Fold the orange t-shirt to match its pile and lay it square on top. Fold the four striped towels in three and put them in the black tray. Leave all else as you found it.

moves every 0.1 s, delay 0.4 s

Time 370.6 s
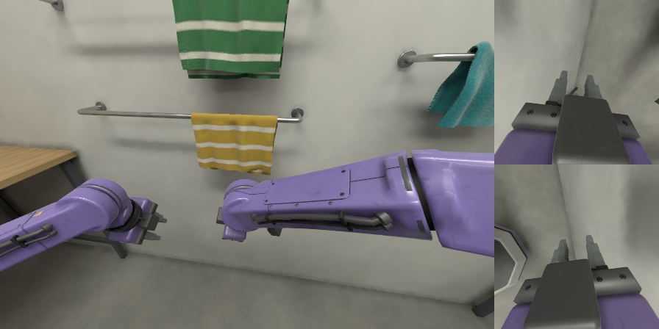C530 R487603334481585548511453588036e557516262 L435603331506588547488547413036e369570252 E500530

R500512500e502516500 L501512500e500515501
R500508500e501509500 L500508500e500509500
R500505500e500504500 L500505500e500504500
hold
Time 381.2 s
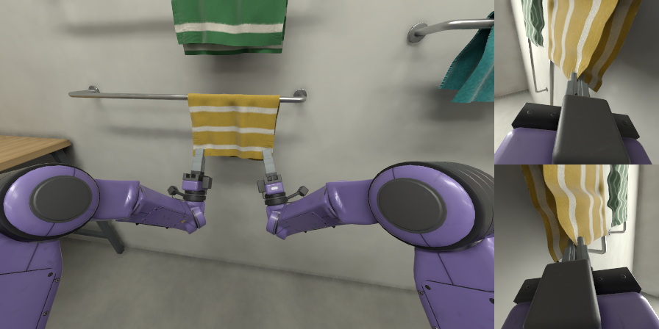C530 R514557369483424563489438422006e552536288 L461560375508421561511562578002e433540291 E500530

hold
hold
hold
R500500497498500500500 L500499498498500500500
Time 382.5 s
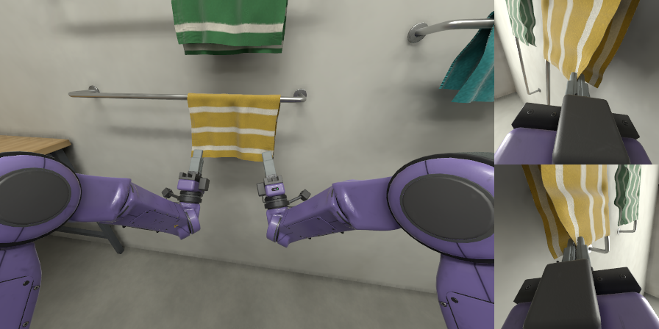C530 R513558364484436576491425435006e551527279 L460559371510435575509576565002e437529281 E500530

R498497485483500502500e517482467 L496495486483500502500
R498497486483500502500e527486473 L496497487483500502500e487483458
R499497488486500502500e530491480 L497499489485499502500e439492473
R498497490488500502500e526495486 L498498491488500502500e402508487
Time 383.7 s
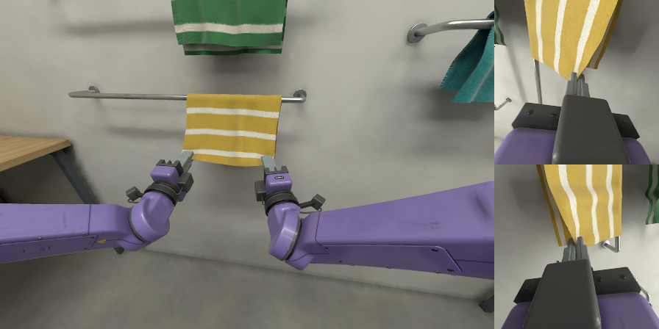C530 R512555349488487598498401486006e573514253 L457555357513487598503599513002e394528250 E500530

R497494484483500503500e524508497 L495495484483501503500e485518494
R497494483483500503500e520508500 L495495483483500503500e490513495
R496495483483499503500e517508503 L495494483483500503500e493508496
R495495482483499502500e514508506 L494494482483500503500e496505497
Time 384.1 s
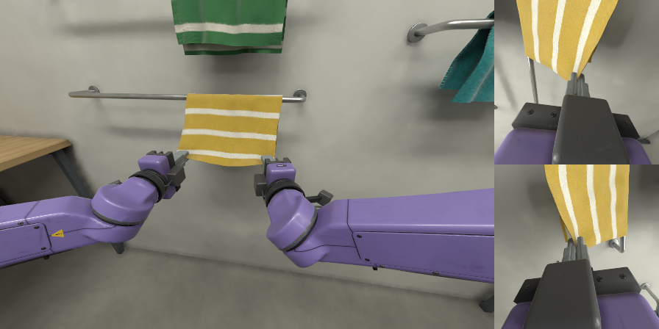C530 R511553345488505599501400505006e583517251 L456553352513506599500600494002e383538248 E500530

R493494481483500502500e510507508 L494494481483500503500e498503498
R493494481484500502500e507507510 L494495480483500502500e499502499
R493494482485500502500e505506512 L494495482485500502500e500501501
R494496485487500502500e503505512 L495495485487500502500e500500503
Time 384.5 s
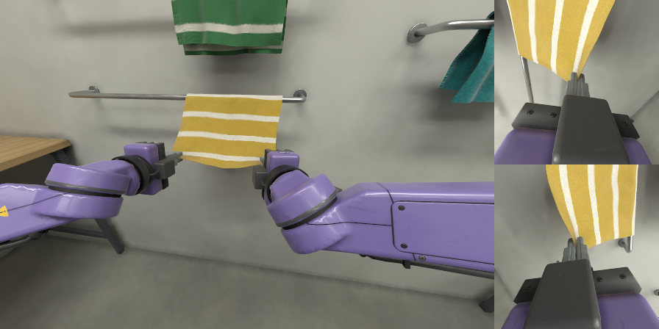C530 R510551338487526596504404527005e591520251 L454550346513527595497596473002e378544245 E500530

R495497489490500502500e501504510 L497496488490501501500e501500504
R497498493494500501500e501503507 L498498492493501501500e501500503
L499499496
R500500499499500500500
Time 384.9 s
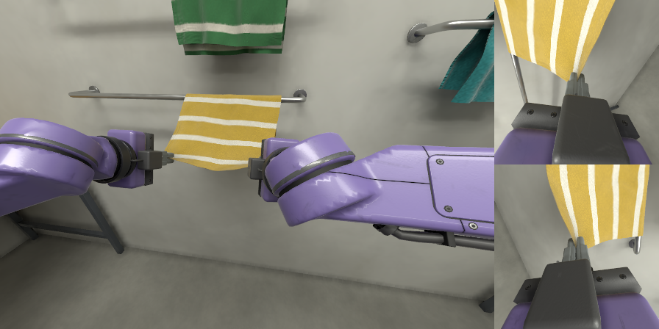C530 R507548331486545588506411546005e594522254 L451548339512546588494589454002e377545245 E500530

hold
R500500500
hold
hold
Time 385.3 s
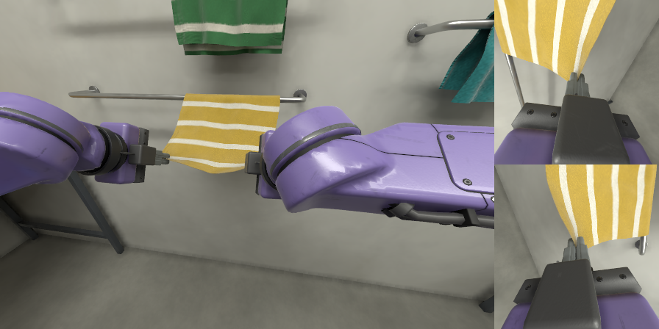C530 R506548329486551585507415552005e594523257 L451547336512553584492585447002e377545246 E500530

hold
R500498500 L500498500
R500495500e500495500 L500495500e500495500
R500491500e500491500 L500491500e500491500
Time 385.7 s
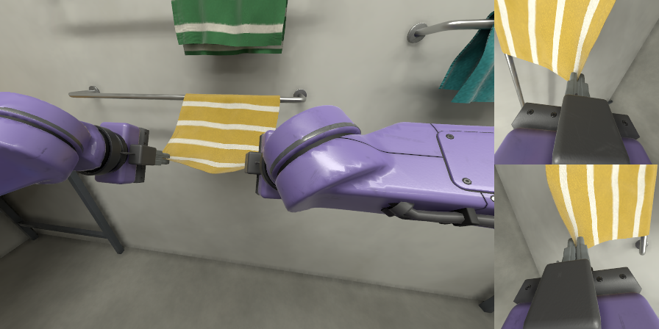C530 R506548329486551585507415552005e594523257 L451547336512553584493585447002e378545246 E500530

R500488500e500487500 L500488500e500487500
R500485500e500484500 L500485500e500484501
R500481500e500480500 L500481500e500480501
R500477500e500477500 L500477500e500477500
R500474499e500476500 L500474500e501475500
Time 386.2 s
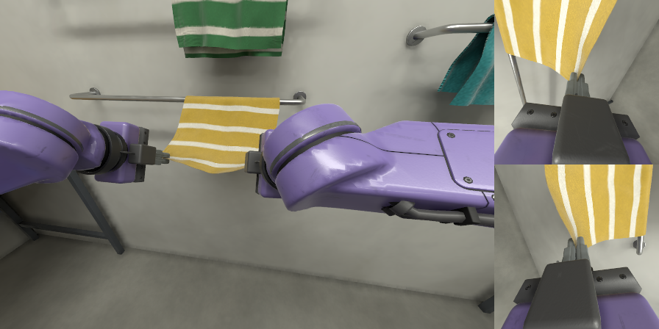C530 R506548329486551585507415552005e594524257 L451547336512553584493585448002e378546246 E500530

R500470500e500476499 L500470500e502473500
R500471500e500476499 L500471499e501474500
R500473500e500476499 L500473499e501475500
R500477500e500476499 L500476500e500476500
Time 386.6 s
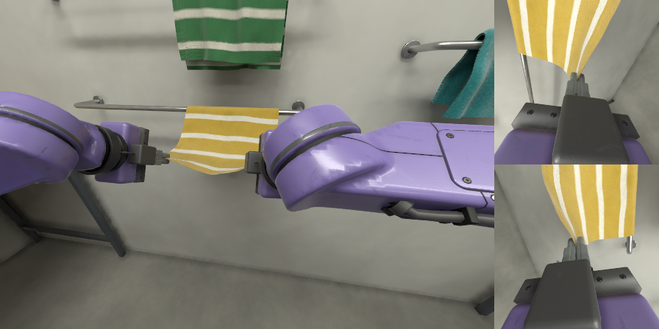C530 R506548329486551585507415552005e594524257 L451547336512553584493585447002e378546246 E500530

R500477500e500476500 L500477500e500476500
R500477500e501476500 L500477500e500476500
R500476499e501476500 L500476500e500476500
R500476500e500476500 L500475500e500476501
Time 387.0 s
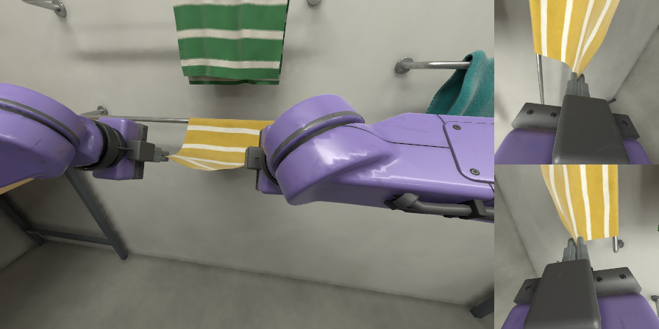C530 R506546329486551585507415552005e594524257 L451546336512553584492585447002e378545246 E500530

R500476500e500476500 L500476500e500476501
R500476500e500476500 L500476500e500476500
R500476500e500476500 L500477500e500476500
R500475500e500476500 L500475500e501475500
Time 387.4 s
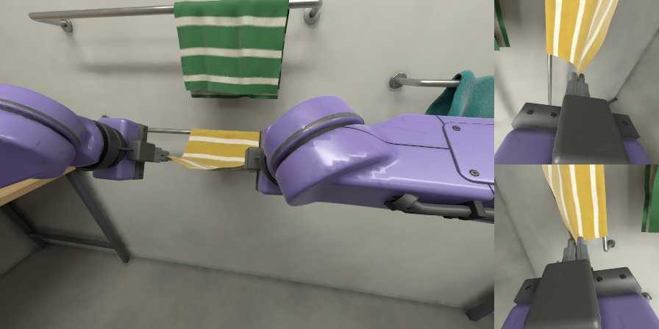C530 R506546329486551585507415552005e594524257 L451546336512553584493585447002e378545246 E500530

R500476500e500476500 L500476500e500476500
R500477500e501476500 L500476500e500476500
R500477500e501476500 L500477500e500476500
R500475500e500476500 L500476500e500475500
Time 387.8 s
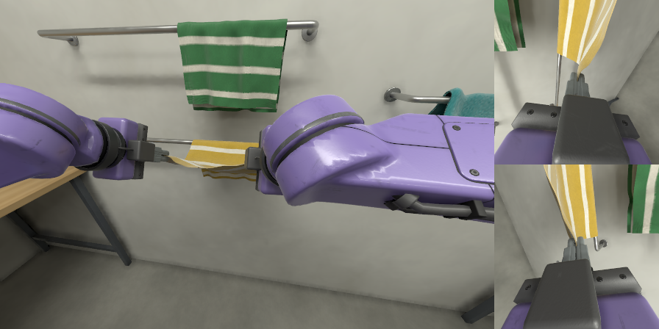C530 R506546329486551585507415552005e594523257 L451546336512553584493585447002e378544246 E500530

R501475500e500476500 L500476500e500476500
R500476500e500476500 L500476499e500476501
R500477500e500476500 L500477499e500476501
R500476500e500476500 L500475500e500475500
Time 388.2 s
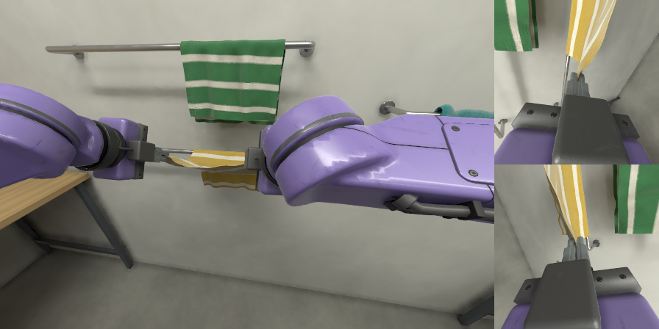C530 R506546329486551585507415552005e594524257 L451546336512553584493585447002e378545246 E500530

R500476499e500476500 L500476500e501475500
R500475499e500476499 L500474500e501475500
R500476500e500476499 L501476500e500476501
R500477500e500476500 L500477500e500476501
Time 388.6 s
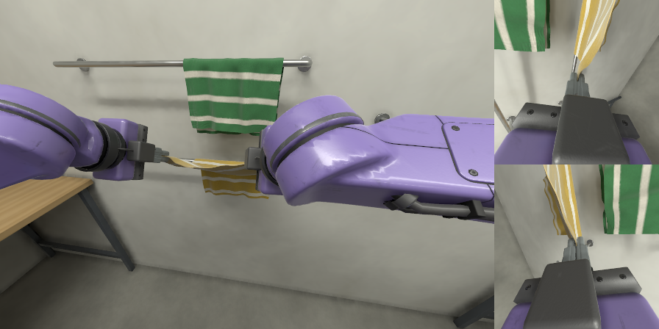C530 R506546329486551585507415552005e594523257 L451546336512553584493585447002e378544246 E500530

R500477500e501476500 L500477500e500476500
R500476500e501476500 L500476500e500476500
R500475500e500476500 L500475500e500475500
R500475500e500476500 L500476500e500476500
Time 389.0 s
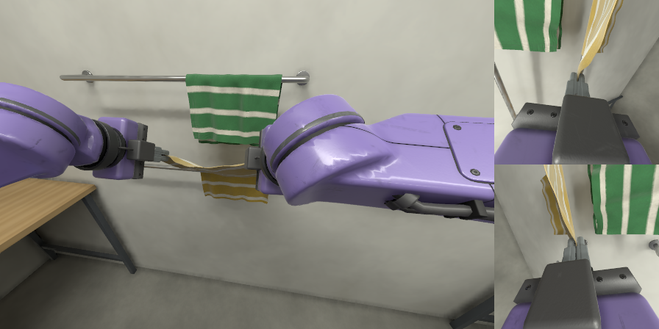C530 R506546329486551585507415552005e594523257 L451546336512553584492585447002e378544246 E500530

R500476500e500476500 L500476500e500476500
R500476500e500476500 L500476499e500476500
R500476500e501476500 L500475499e500476500
R501476499e501476500 L500476500e500476500
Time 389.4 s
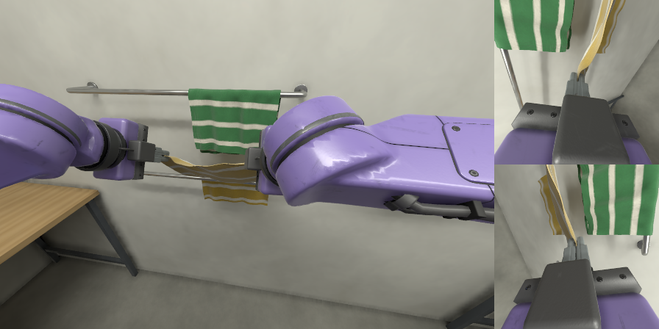C530 R506546329486551585507415552005e594523257 L451546336512553584493585447002e378544246 E500530

R501476499e501476500 L500476500e500476500
R500475500e500476500 L500476500e500475500
R500476500e500476500 L500476500e500476500
R500477500e500476500 L500477500e500476501
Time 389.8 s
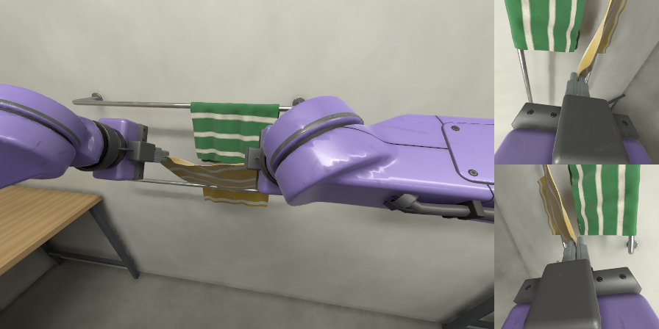C530 R506546329486551585507415552005e594524257 L451546336512553584493585447002e378546246 E500530

R500480500e500476500 L500479500e499477501
R500482500e501477501 L500482500e499479501
R500486500e500482501 L500486500e499483500
R500490500e500489500 L500490500e500489500
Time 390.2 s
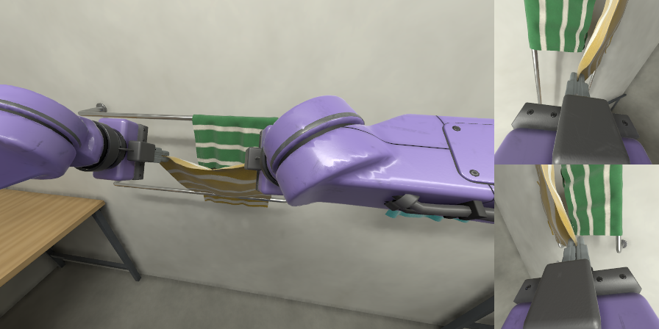C530 R506546329486551585507415552005e594524257 L451546336512553584493585447002e378545246 E500530

R500494500e500494500 L500494500e500494500
hold
hold
hold
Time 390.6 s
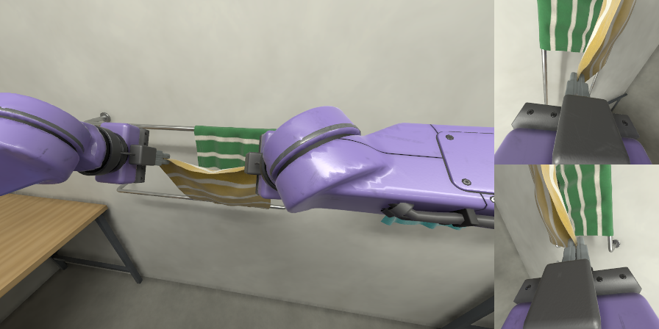C530 R506548329486551585507415552005e594523257 L451548336512553584493585447002e377545246 E500530

hold
hold
R500498500 L501498499
R500494500e500495500 L501494499e501495500
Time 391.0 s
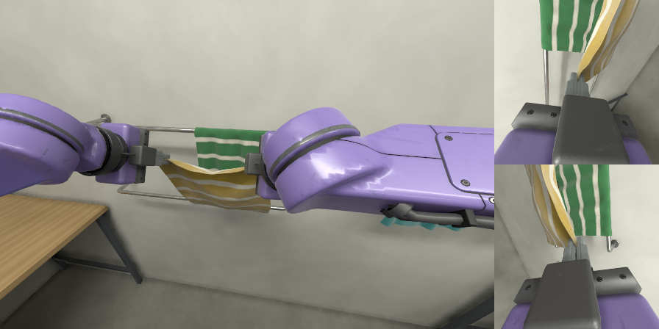C530 R506548329486551585507415552005e594523257 L450548336512553584493585447002e377545246 E500530

R500487500e500488500 L500487500e500487500
R500479500e500480499 L500479500e500479500
R500472499e500476499 L500472500e501474500
R500470499e500475499 L500470499e502473500
R501472500e500476499 L500472499e501475500
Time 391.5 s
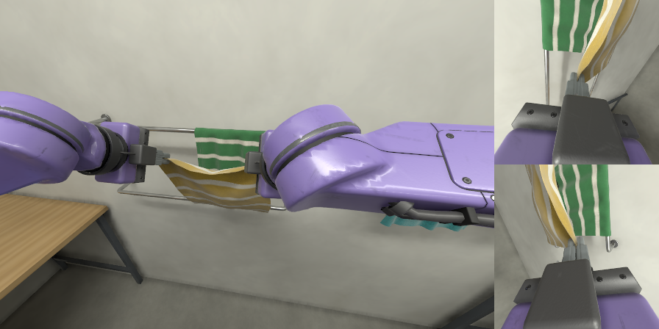C530 R506548329486551585507415552005e594523257 L451547336512553584492585447002e378545246 E500530

R500475500e500476499 L500475500e500476500
R500476500e500476500 L500476500e500476500
R500476500e500476500 L500476500e500476500
R500477500e500476500 L500477500e500476500
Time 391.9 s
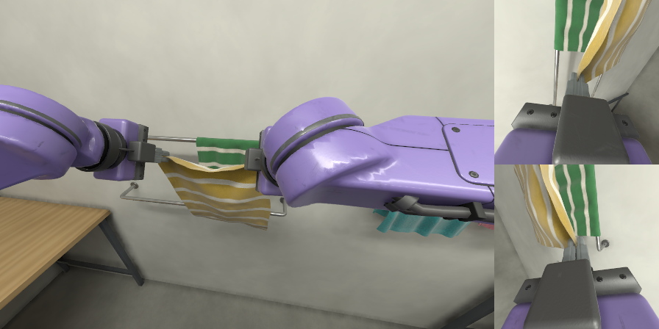C530 R506546329486551585507415552005e594524257 L451546336512553584492585447002e378546246 E500530

R500480500e501477500 L500479500e499477500
R500486500e501479501 L500485500e498481501
hold
R500498500
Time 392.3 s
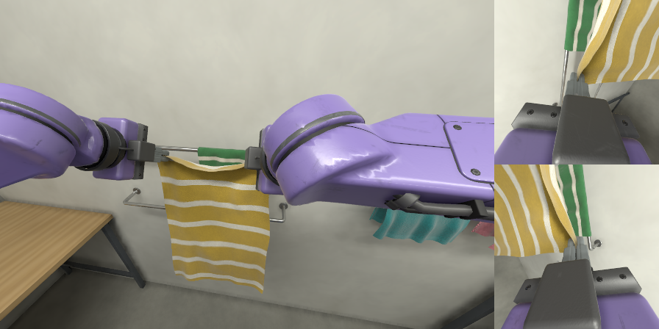C530 R506546329486551585507415552005e594523257 L451546336512553584493585447002e378544246 E500530

hold
hold
hold
hold
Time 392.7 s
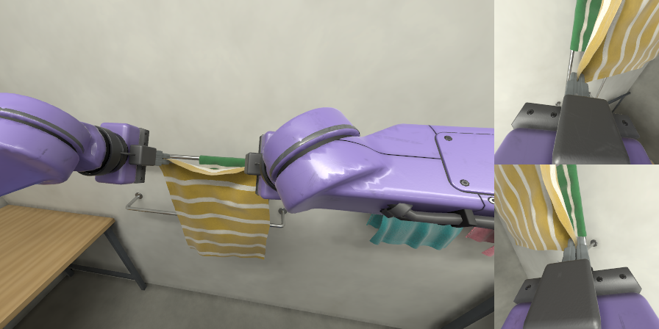C530 R506548329486551585507415552005e594523257 L451548336512553584493585447002e377545246 E500530

hold
hold
L500500500
hold
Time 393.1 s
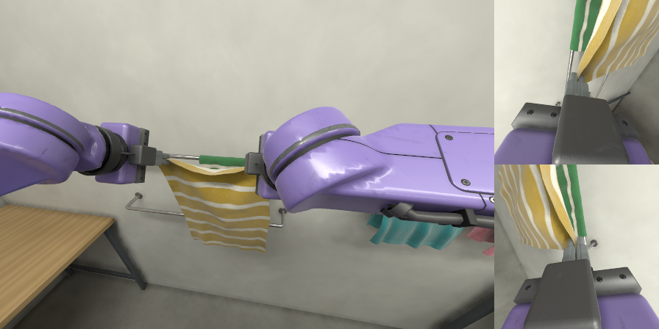C530 R506548329486551585507415552005e594523257 L451548336512553584493585447002e377545246 E500530

hold
hold
hold
hold
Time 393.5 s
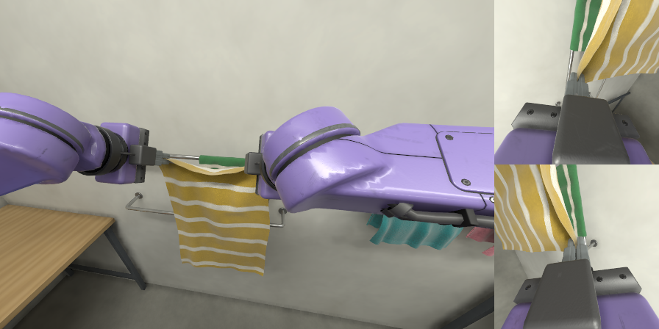C530 R506548329486551585507415552005e594523257 L451548336512553584493585447002e378545246 E500530

hold
hold
hold
hold
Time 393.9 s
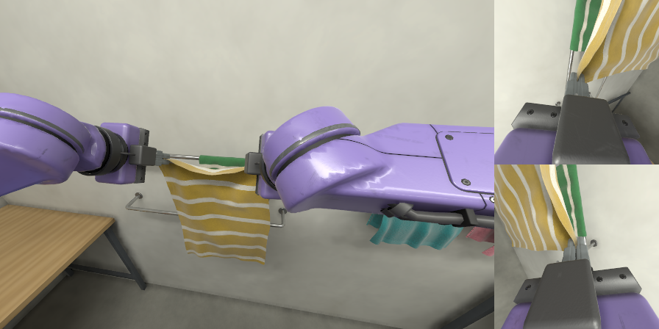C530 R506548329486551585507415552005e594523257 L451548336512553584493585447002e377545246 E500530

hold
hold
hold
hold
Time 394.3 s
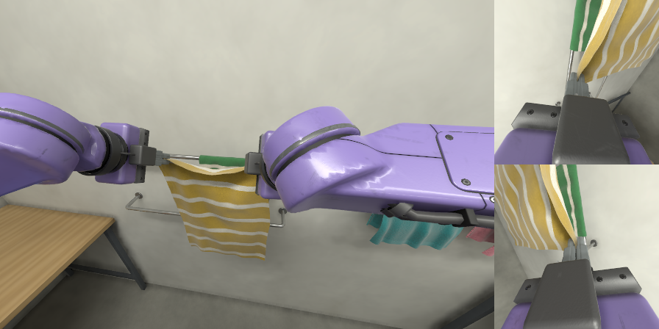C530 R506548329486551585507415552005e594523257 L451548336512553584493585447002e377545246 E500530

hold
B500500501
B502500505
B505500512
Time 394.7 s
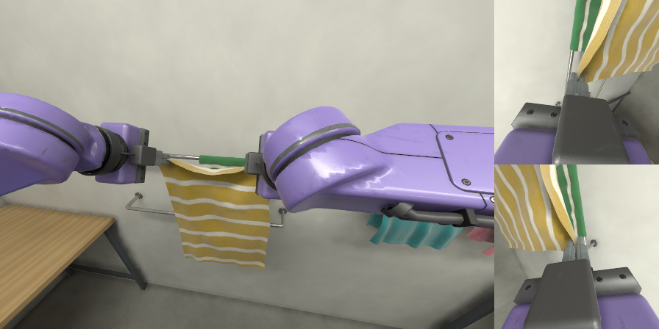C530 R506548329486551585507415552005e594523257 L451548336512553584493585447002e377545246 E500530

B508500520
B511500527
B513500534
R499500501 B516501541
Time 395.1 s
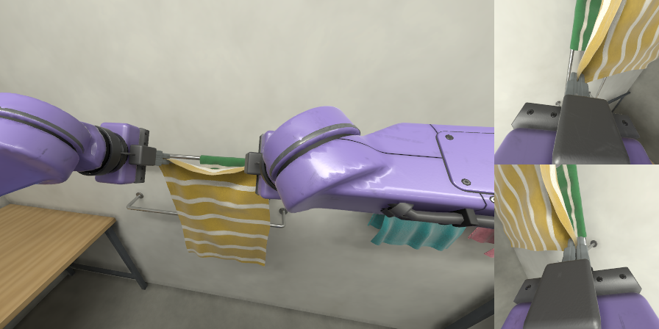C530 R506548329486551585508415552005e594523258 L451547336512553584492585448002e377545247 E500530

L499500500 B519501548
L498500499500499500500 B522501553
B523501558
R499500501 B525502564
